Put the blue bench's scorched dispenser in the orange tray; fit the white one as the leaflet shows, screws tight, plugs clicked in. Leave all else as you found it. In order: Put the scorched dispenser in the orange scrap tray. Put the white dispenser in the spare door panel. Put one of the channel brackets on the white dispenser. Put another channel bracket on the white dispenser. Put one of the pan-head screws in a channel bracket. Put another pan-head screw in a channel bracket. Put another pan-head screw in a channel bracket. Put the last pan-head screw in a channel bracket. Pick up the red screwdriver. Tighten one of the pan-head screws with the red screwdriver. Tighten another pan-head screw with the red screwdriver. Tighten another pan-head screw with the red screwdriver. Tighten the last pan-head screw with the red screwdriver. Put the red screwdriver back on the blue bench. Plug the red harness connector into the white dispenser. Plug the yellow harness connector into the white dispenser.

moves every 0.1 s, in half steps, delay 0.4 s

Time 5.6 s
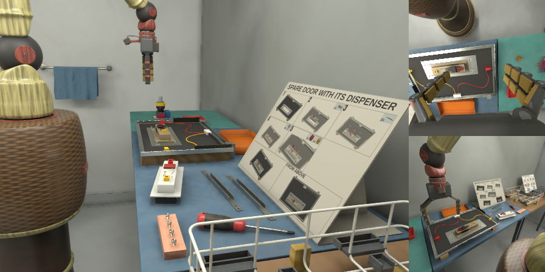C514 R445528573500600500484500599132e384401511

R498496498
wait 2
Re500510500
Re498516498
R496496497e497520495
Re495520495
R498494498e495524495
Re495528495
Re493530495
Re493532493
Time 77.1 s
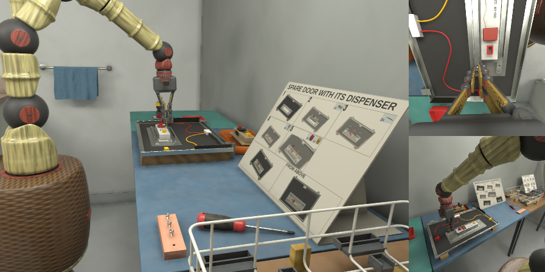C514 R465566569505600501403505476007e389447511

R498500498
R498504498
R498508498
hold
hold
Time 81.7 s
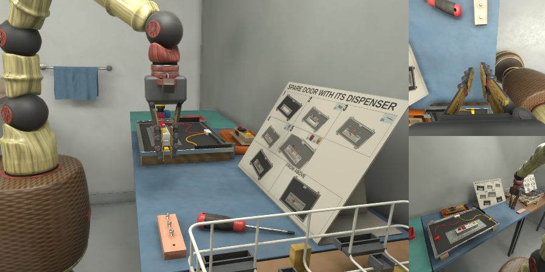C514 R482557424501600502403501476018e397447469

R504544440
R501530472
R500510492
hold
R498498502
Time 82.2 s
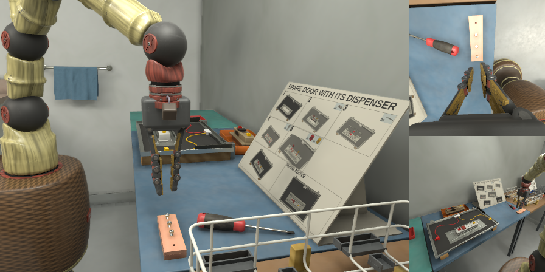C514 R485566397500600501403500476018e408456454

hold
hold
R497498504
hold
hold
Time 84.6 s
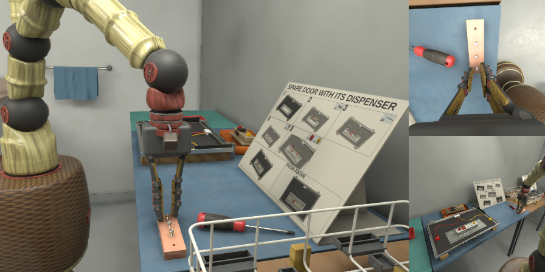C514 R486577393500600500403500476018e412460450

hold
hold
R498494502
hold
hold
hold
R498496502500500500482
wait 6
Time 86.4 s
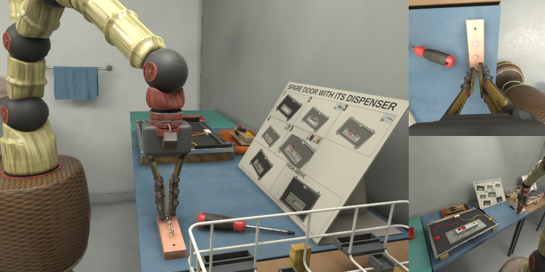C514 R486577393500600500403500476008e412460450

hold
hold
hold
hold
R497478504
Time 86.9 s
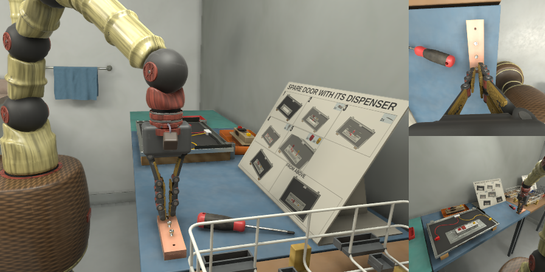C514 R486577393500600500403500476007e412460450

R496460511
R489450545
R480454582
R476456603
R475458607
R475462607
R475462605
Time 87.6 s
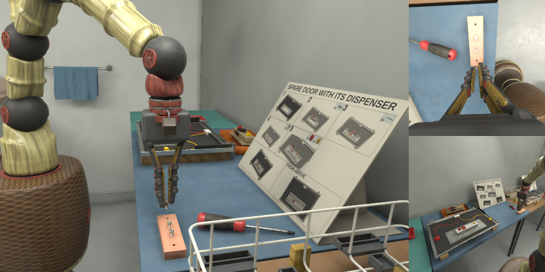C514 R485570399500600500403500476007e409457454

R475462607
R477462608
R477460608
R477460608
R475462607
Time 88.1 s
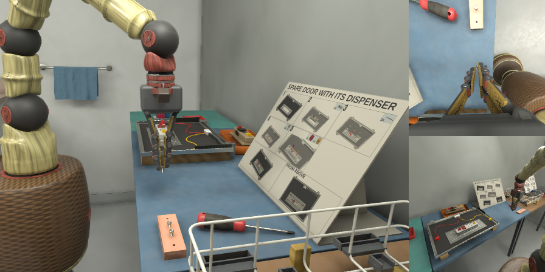C514 R479561426501600499403500476007e396448470

R475464607
R475470609
R476478612
R476488612
R476494612
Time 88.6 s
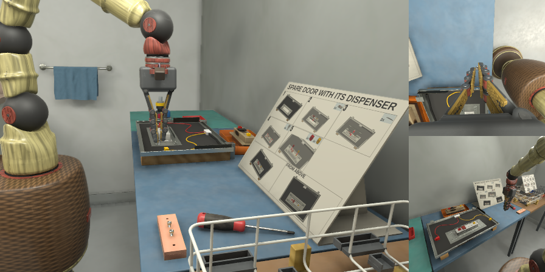C514 R473552453500600499403500476007e382442482

R474498611
R474500611
R476502612
R476506612
R476510612
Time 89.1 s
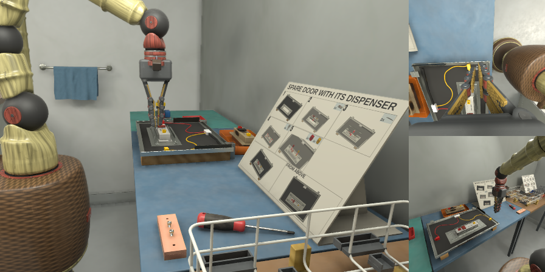C514 R467548482500600499403500476007e371440488

R474512611
R474514611
R477514610
R477514610
R477514610
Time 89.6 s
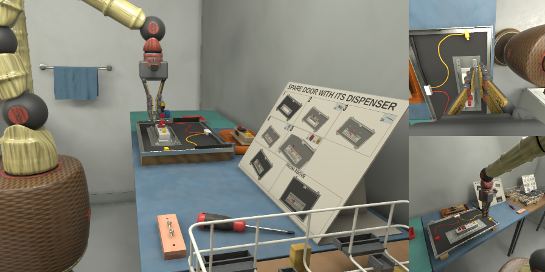C514 R461550510500600499403500476007e367440490

R476514612
R476514612
R475514609
R475516605
R482524584504502499500
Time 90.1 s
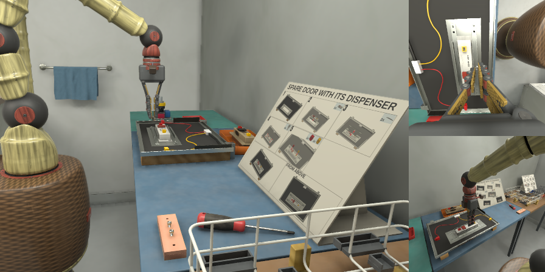C514 R455554538500600499403500476007e371441494

R489532559
R493524527
hold
hold
R498496498
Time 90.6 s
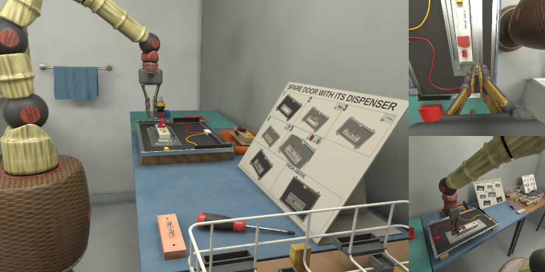C514 R450559564501600499403501477007e378443502

hold
hold
R500498498
hold
hold
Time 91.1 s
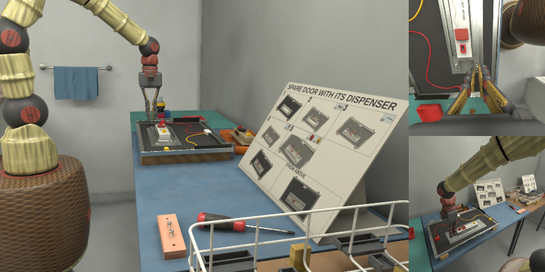C514 R449562566501600500403501477007e379443504

hold
hold
R498498498
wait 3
R499506494
R500514492500498500500
R499518494
R498514498500500500500
R496510497
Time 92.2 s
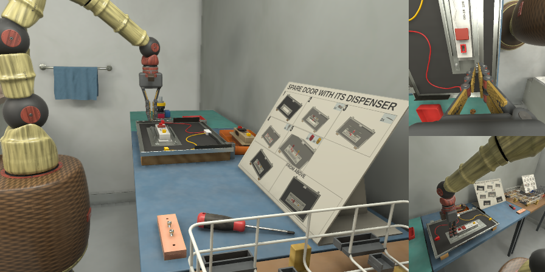C514 R450562566501600500403501477007e380443505

R496506497
R498504498
R498504498
R498504498
R498502498
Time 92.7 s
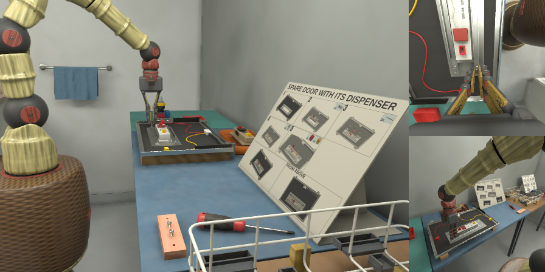C514 R450566565500600500403500477007e381444506

R498504498
R498506498
R498504498
hold
hold
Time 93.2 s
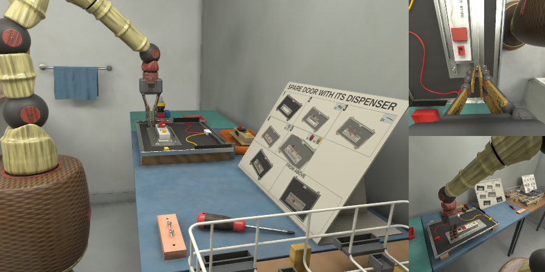C514 R450568565500600500403500476007e382445506

R499496496500500500511
hold
hold
hold
hold
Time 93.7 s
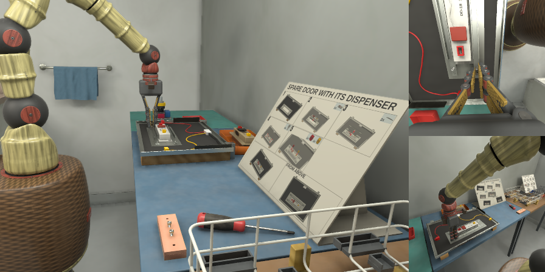C514 R450570565501600500403501476007e382445507

hold
R498494500
R498478500
R501456496500502500500
R503428484500512500500
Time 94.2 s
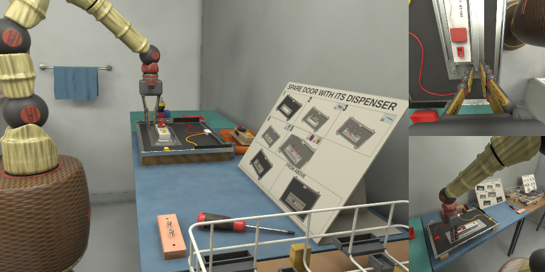C514 R450569565501600500403501477018e382445507

R505416466500526500500
R511434435500540500500
R517468403500548500500
R524492388500552500500
R525498385500552500500
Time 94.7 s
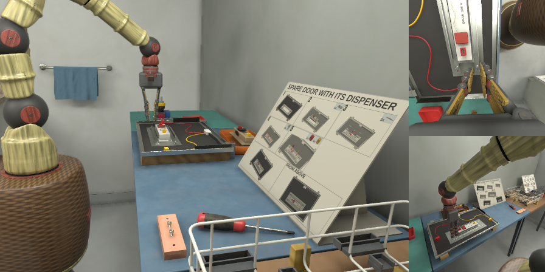C514 R450560564501600500402501482018e379443504

R523498384498552502500
R521498384498554502500
R523498384498554500500
R523500384498552500500
R523498384496552499500
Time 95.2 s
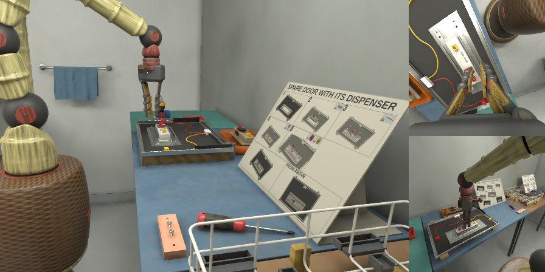C514 R455553539501600501403500524018e371441494

R523498384496554499500
R523498384496554499500
R523500382498552500500
R523500382498552500500
R523498382498554500500
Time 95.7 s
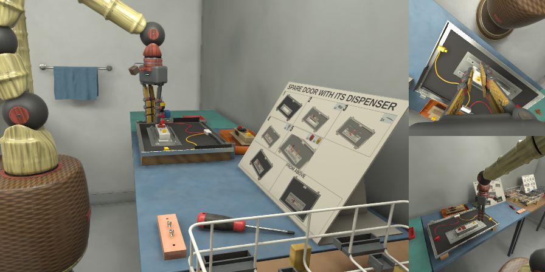C514 R461553510500600501424500565018e368440490

R523498384498554500500
R523498384496552499500
R523500384496552501500
R523500384498552502500
R523500384498554500500
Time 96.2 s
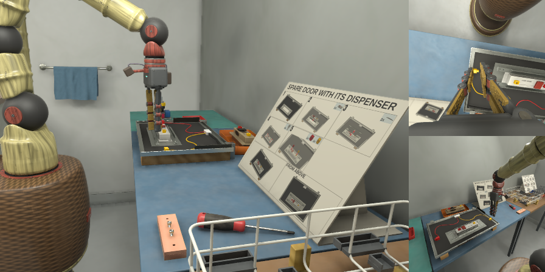C514 R467553481500600501462499592018e372441488

R523500384498554500500
R523500384496552499500
R523500384496552499500
R522500386498552500500
R522504386498554500500
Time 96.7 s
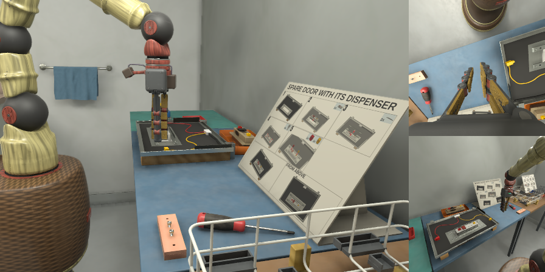C514 R473553453500600501507499600018e382442483

R522514388498552500500
R521522390498552500500
R521528392498552500500
R521530392496550499500
R521532392496550499500
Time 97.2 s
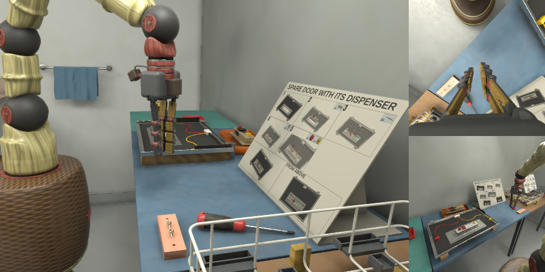C514 R480554423500600501551499586018e394446472

R521532392498550500500
R523534392498552500500
R520536398498548500500
R516540420496538499500
R511544445496526497500
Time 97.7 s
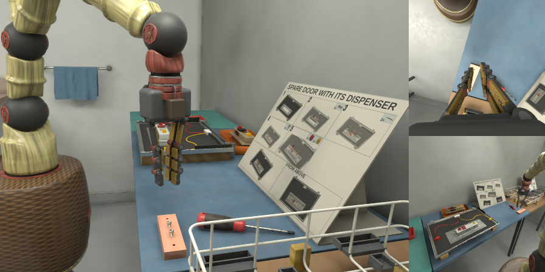C514 R485561396499600501583500555018e406454456

R505540474498514498500
R499532494
R498524502
R498518502498500500500
hold
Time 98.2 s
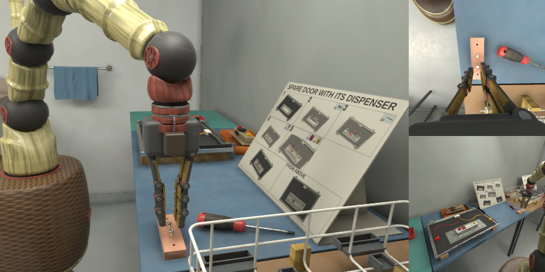C514 R490572375500600501597500525018e416466441

R498502502
hold
hold
hold
hold
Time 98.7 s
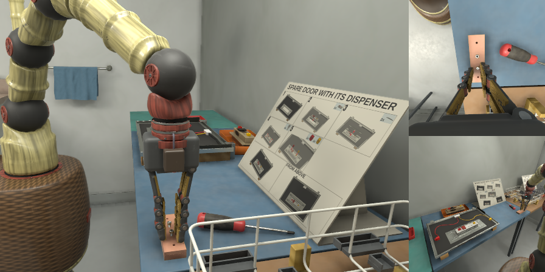C514 R490577374500600501597500524018e417469439

hold
R497494504
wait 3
R500496502
R501496504
R501496504
hold
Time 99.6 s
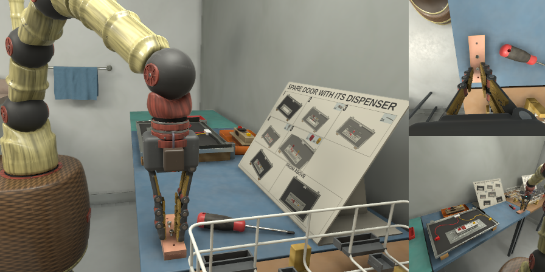C514 R490577375500600500597500524018e417468439

hold
R498496502500500500482
hold
hold
hold
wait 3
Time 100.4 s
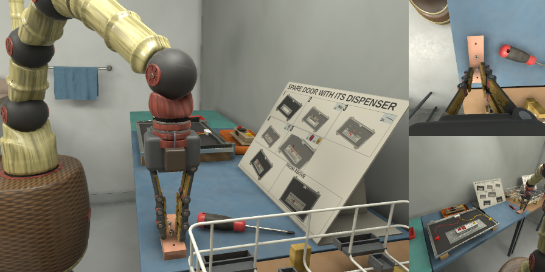C514 R490577375500600500597500524018e417468439

hold
hold
hold
hold
hold
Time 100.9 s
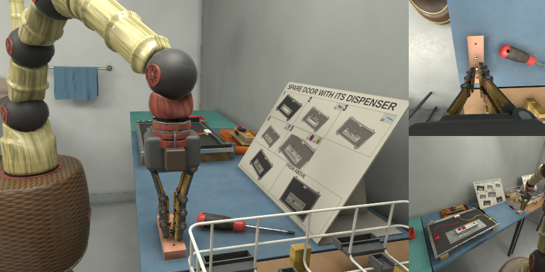C514 R490577375500600500597500524008e417468439

hold
hold
R497478504
R497460514
R494452550
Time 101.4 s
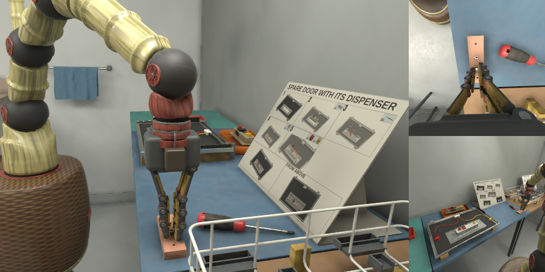C514 R490577375500600500597500524007e417468439

R490460592
R488466614500500498500
R487466618
R488468614502500498500
R488468614
R488470614
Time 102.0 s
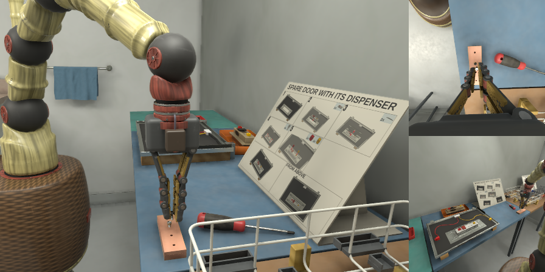C514 R490570384500600500597500524007e414462446

R488470616502500498500
R489472618
R487476618
R487486618
R489494618502500498500
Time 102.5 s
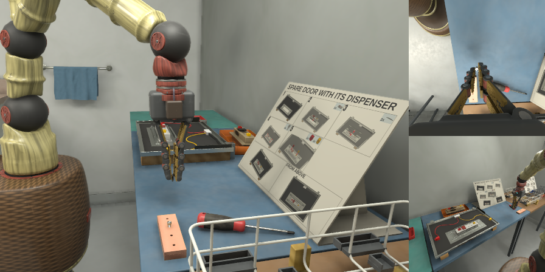C514 R487563414502600500597499524007e403451464

R489498620
R487496620
R487496620504500499500
R489496620
R491498620502500498500
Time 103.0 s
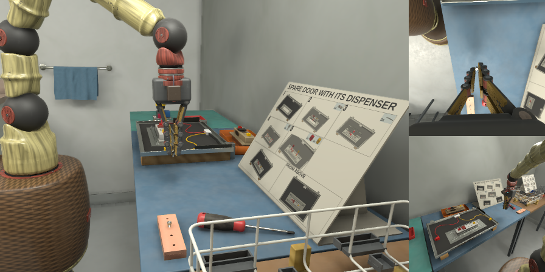C514 R484558443503600500597497524007e393446477

R489498618502500498500
R489498618
R487498618
R489498618502500498500
R490500614
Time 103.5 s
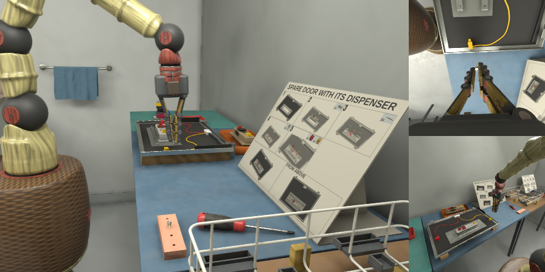C514 R482558474504600500597496524007e386443486

R492512594
R493524566504500499500
R496520532
R498506508
hold
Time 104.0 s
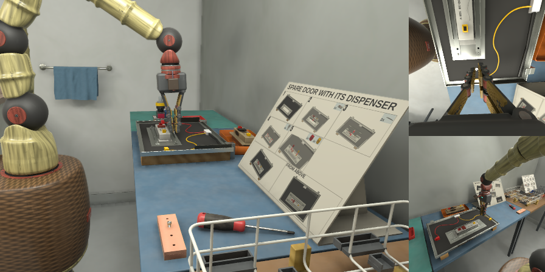C514 R479558504505600500597495524007e382443492

hold
hold
hold
R498498498
R499498496
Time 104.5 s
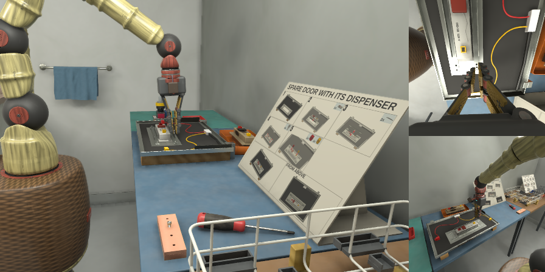C514 R478562513506600502597494524007e384443493

hold
hold
hold
hold
hold
hold
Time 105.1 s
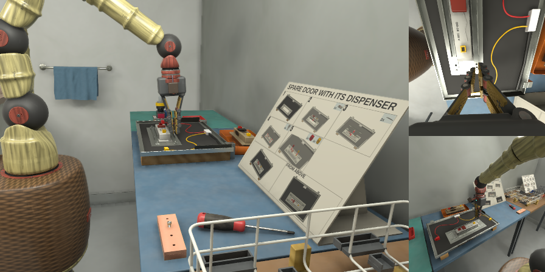C514 R478562512506600502597494524007e384443493

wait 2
R500506500
R500516502
R500520502
R498516500
R498510498
R498506498
R498504498
R498504498
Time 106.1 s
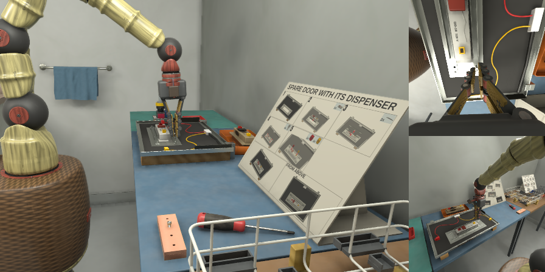C514 R479566513506600501597494524007e386444494

R498504498
R498502498
R498504498
R498506498
hold
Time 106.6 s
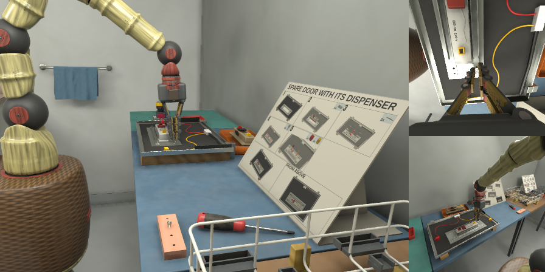C514 R479568513506600502597494524007e387445494

R498500498
hold
hold
R498496500500500500511
hold
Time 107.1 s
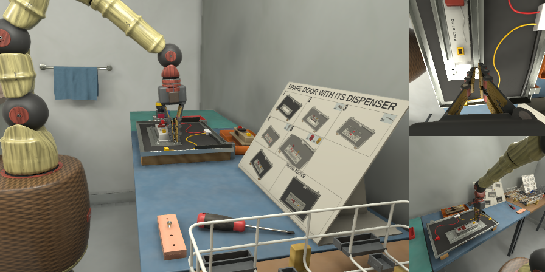C514 R479570513506600501597494524007e388445494

hold
hold
hold
R498496498
R499486496
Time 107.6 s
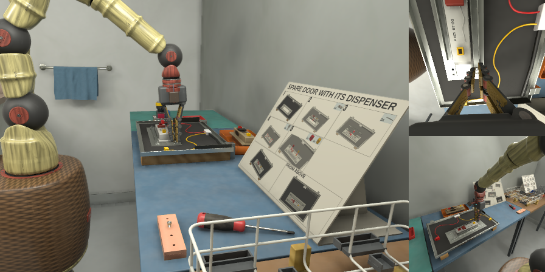C514 R479570513505600501597494524007e388445494

R498470491
R500454469
R503450433
R507456402500500502500
R508470387
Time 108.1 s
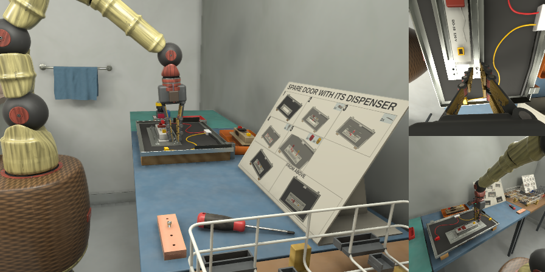C514 R479568513505600501597494524018e388445494

R508484383
R506494383498500502500
R506498383
R506500383498500502500
R507500383
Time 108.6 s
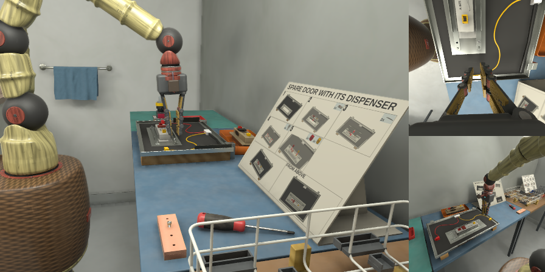C514 R480559493505600502597495524018e383443490

R506500383498500502500
R506498383
R505498383496500501500
R506498383495500503500
R506498385
